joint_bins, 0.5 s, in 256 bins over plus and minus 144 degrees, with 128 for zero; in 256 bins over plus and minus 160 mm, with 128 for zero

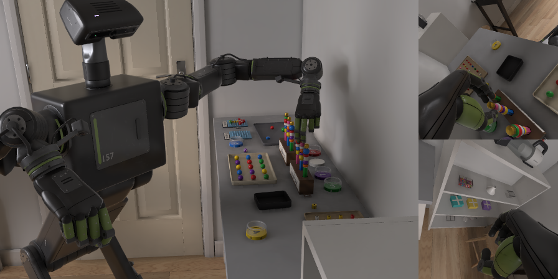R joints 80 80 -55 132 81 -82 43, 389 -284 239, 0 1 -100, 99 16 1, 13, tips 17 27 106, 18 67 107, 7 44 74, -10 40 66, -21 39 60. L joints 80 108 -79 82 130 -91 -89, 248 575 162, 0 1 -100, -45 90 1, 19, tips 15 -30 124, 24 -64 125, 6 -64 125, -10 -41 63, -22 -40 57. Torso joints 373. Base. Camera 1013 -620 660, -66 67 -34, 72 69 -4

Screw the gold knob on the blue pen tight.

128 128 128 128 128 128 128 35 128 128 128 128 128 128 128 128 128 128 128 128 128 128 128 125 140 128 143 124 152 159 51 128 128 128 128 128 128 128 128 128 128 128 130 128 128 129 128 128 128 128
